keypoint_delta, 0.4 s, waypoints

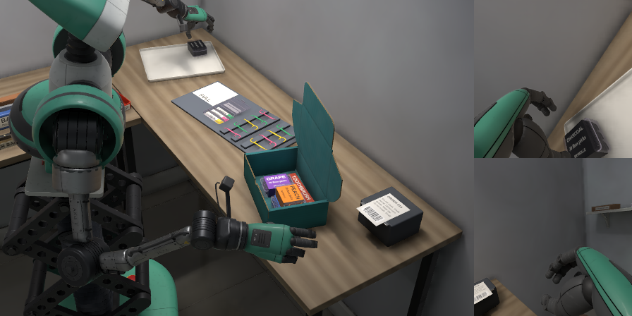R 145 926 932, 68 58 44, 71 -40 -57, 24, tips 15 27 124, 24 66 125, 6 66 125, -10 41 66, -22 39 59. L -139 1026 2139, 1 90 44, -91 20 -37, 66, tips 15 -6 124, 23 -87 125, 6 -87 125, -10 -40 66, -22 -39 59. Base. Camera 1120, 0 61 80, 100 0 0

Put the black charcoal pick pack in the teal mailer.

R500500500497502503503498497t500500501i500500500m500500500r500499500l500500500 L492573508497500501507498501t500500500i500500500m500500500r500500499l500500500 B500500500
